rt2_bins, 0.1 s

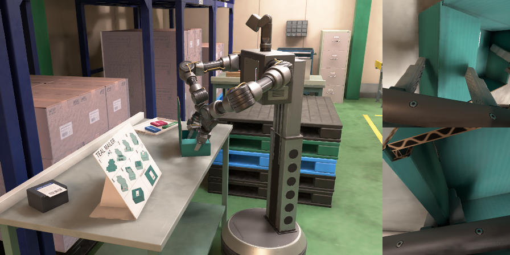R 479 -122 876, 41 -6 -91, 14 99 -1, 9. L 478 111 922, 17 -58 -79, -28 -80 53, 66. Base. Camera 915 1908 1589, -21 -93 -30, -97 22 -1

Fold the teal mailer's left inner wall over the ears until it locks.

0 128 128 128 128 128 128 254 131 127 126 142 122 134 121 128 128 128
